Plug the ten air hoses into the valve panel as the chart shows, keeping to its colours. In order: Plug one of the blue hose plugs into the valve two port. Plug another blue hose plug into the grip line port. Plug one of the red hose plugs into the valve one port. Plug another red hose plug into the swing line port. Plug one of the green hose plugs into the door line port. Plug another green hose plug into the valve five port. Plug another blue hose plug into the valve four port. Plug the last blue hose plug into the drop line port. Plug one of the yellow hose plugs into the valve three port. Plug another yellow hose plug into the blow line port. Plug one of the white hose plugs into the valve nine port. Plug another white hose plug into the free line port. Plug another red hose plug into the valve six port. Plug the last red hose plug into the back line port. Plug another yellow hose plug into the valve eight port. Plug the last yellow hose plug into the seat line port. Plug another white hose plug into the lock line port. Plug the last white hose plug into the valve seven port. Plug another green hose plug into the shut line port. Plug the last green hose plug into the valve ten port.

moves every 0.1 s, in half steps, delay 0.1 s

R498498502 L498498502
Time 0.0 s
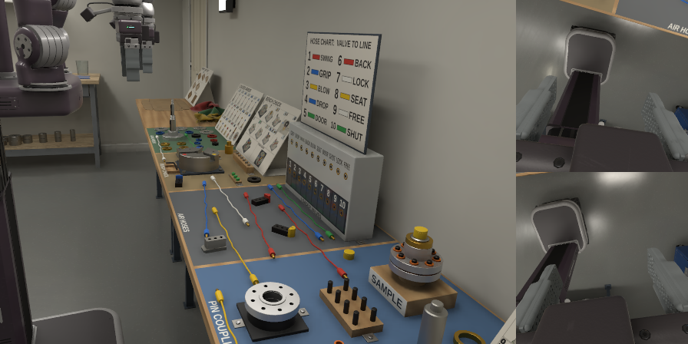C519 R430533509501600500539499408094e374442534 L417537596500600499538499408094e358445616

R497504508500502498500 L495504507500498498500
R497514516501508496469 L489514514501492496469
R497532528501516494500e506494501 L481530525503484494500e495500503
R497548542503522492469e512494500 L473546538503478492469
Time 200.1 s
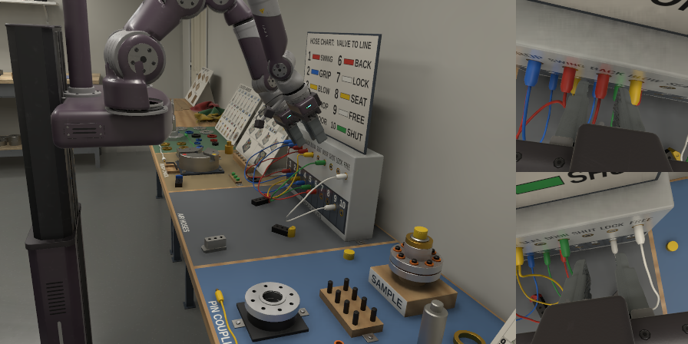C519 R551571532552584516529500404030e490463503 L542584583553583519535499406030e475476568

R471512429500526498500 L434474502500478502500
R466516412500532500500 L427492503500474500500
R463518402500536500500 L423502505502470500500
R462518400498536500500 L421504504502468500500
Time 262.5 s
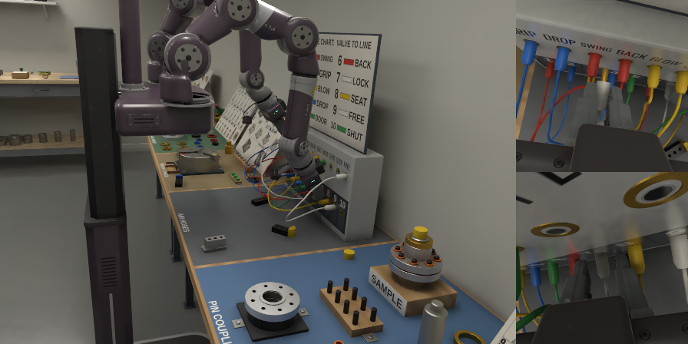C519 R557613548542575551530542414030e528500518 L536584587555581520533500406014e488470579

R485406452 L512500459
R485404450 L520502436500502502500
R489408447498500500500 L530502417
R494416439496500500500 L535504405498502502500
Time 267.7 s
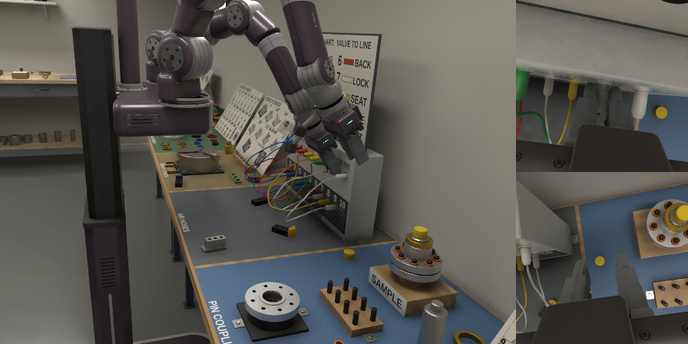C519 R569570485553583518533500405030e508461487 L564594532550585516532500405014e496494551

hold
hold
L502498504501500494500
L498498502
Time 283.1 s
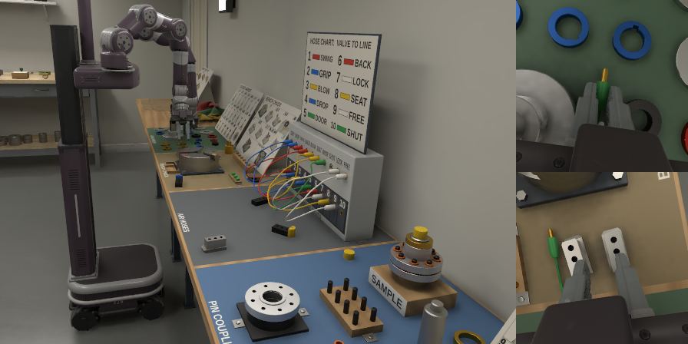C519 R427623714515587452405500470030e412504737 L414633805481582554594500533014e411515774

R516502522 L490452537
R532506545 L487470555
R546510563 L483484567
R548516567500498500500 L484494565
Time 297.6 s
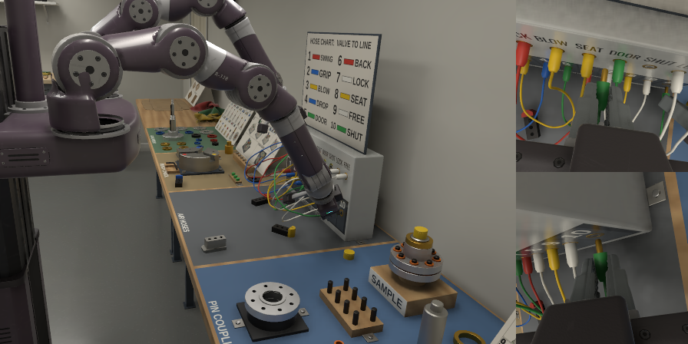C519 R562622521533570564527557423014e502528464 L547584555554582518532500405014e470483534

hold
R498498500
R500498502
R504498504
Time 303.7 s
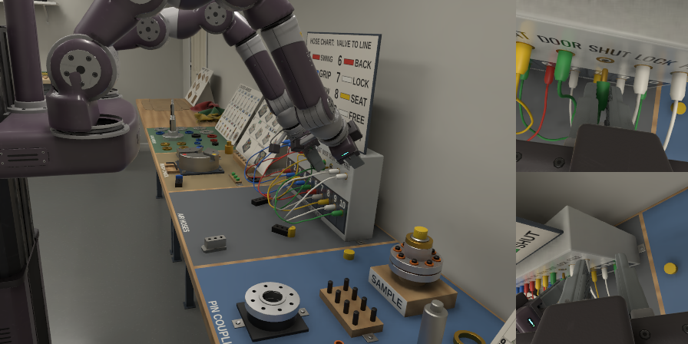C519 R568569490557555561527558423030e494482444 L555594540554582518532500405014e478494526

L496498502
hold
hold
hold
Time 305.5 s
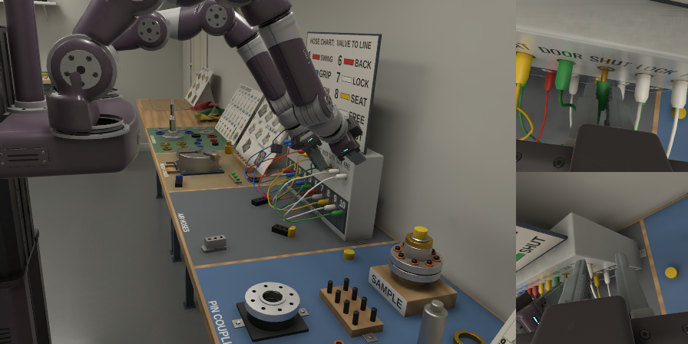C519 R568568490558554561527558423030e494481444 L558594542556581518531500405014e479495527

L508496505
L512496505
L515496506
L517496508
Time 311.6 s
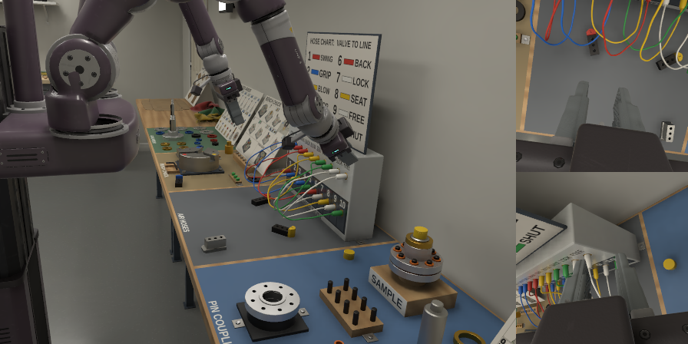C519 R566569489557555561527558423030e494481444 L496569569537592512532500405030e441458542

hold
hold
hold
hold
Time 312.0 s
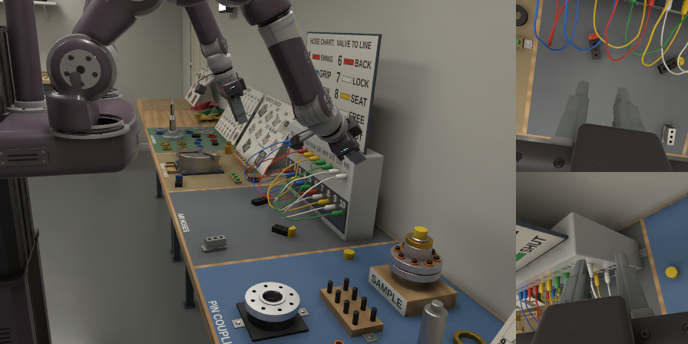C519 R568568490558554561527558423030e494481444 L497568570537592512532500405030e441458543

hold
R500500500 L500500500
R500498498 L502500500
hold
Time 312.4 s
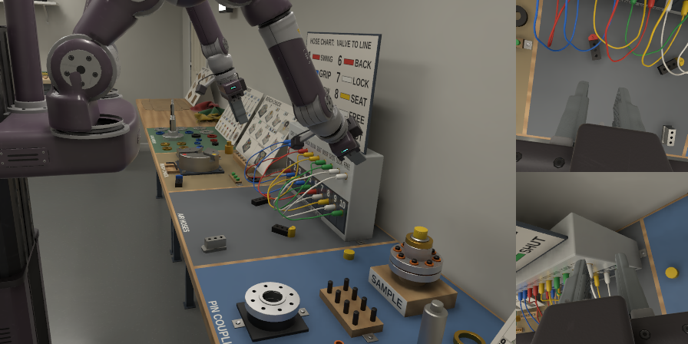C519 R568568490558554561527558423030e494481444 L497569571537592512532500405030e442458543

L500498498
L498498498
hold
hold
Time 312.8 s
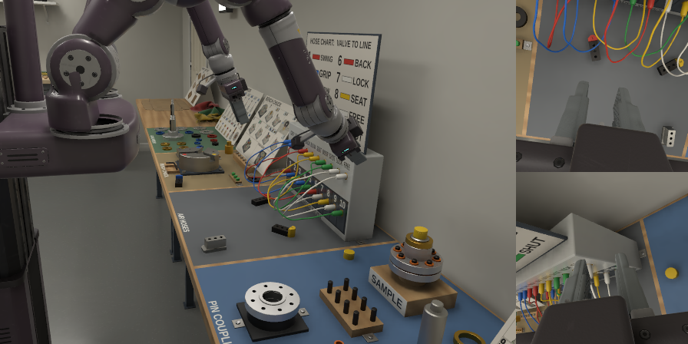C519 R569568490558554561527558423030e494481444 L498569570537592512532500405030e442458543

hold
hold
hold
hold
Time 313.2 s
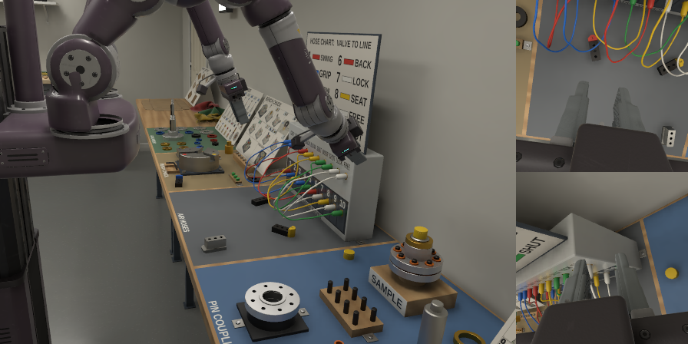C519 R569568490558554561527558423030e494481444 L498569571537592512532500405030e442458543

hold
hold
hold
hold
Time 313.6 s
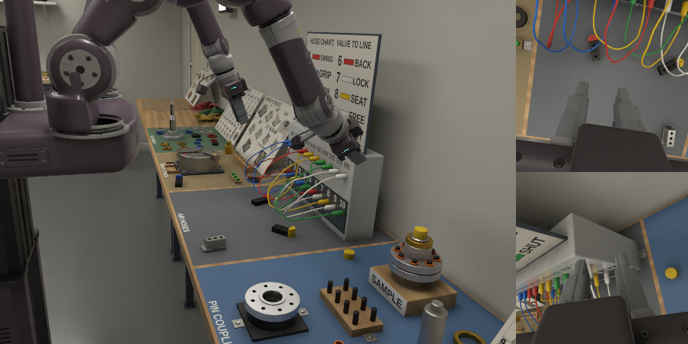C519 R569568490558554561527558423030e494481444 L498569571537592512532500405030e442458543

done
